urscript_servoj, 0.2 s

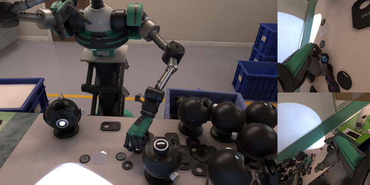R joints 116 35 -65 128 64 -101 153, 457 1 410, 50 66 -56, 70 -68 -18, 96, tips 15 -12 123, 21 106 124, 4 106 125, -13 107 122, -28 104 102. L joints 71 45 -66 70 75 -44 -38, 687 266 7, 26 21 -94, -64 77 0, 20, tips 17 -23 106, 17 -73 107, 6 -43 73, -10 -40 65, -21 -39 58. Torso joints 187. Camera 1274 287 652, -84 -4 -54, -6 100 1
servoj([2.0211, 0.6190, -1.1333, 2.2332, 1.1089, -1.7686, 2.6714]) # right
rq_move(0) # right
set_thumb([0.015, -0.012, 0.123]) # right
set_index([0.021, 0.106, 0.124]) # right
set_middle([0.004, 0.106, 0.125]) # right
set_ring([-0.013, 0.107, 0.122]) # right
set_little([-0.028, 0.104, 0.102]) # right
servoj([1.2460, 0.7819, -1.1472, 1.2169, 1.3081, -0.7674, -0.6623]) # left
rq_move(201) # left
set_thumb([0.017, -0.023, 0.106]) # left
set_index([0.017, -0.073, 0.107]) # left
set_middle([0.006, -0.043, 0.073]) # left
set_ring([-0.010, -0.040, 0.065]) # left
set_little([-0.021, -0.039, 0.058]) # left
set_torso([0.187])

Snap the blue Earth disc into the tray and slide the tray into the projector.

rq_move(209) # left
set_thumb([0.017, -0.025, 0.106]) # left
set_index([0.017, -0.071, 0.107]) # left
set_middle([0.006, -0.043, 0.070]) # left
set_ring([-0.010, -0.040, 0.061]) # left
set_little([-0.020, -0.040, 0.055]) # left
